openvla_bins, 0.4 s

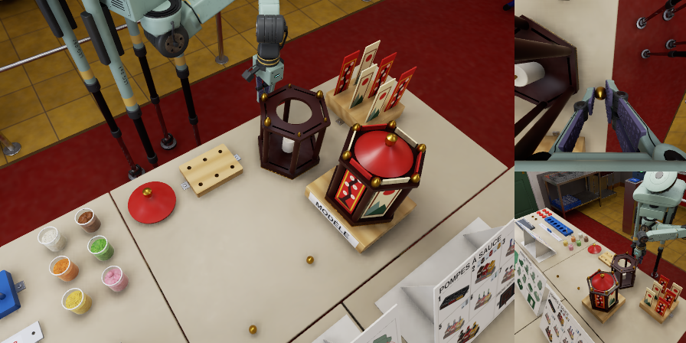R 29 -233 1106, -2 55 83, -59 -68 44, 17. Base. Camera 902, 2 -55 -84

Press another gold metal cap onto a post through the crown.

138 95 68 128 128 128 0 128 128 128
